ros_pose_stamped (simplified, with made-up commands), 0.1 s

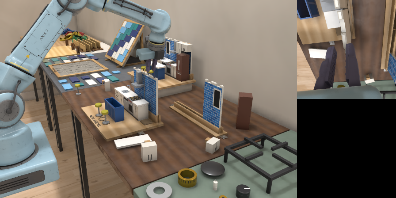R 635 79 244, -3 26 -97, 100 6 -2, 17. Base. Camera 88 -906 568, 44 82 -38, 88 -48 -2
pose: {position: {x: 0.6355, y: 0.0785, z: 0.2441}, orientation: {x: -0.679, y: -0.723, z: -0.084, w: 0.102}}
gripper: {position: 0.0167}
base: {forward: 0.0000, left: 0.0000, turn_left: 0.000}

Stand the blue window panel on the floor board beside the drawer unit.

pose: {position: {x: 0.6384, y: 0.0617, z: 0.2611}, orientation: {x: -0.572, y: -0.809, z: -0.065, w: 0.120}}
base: {forward: 0.0000, left: 0.0001, turn_left: 0.000}
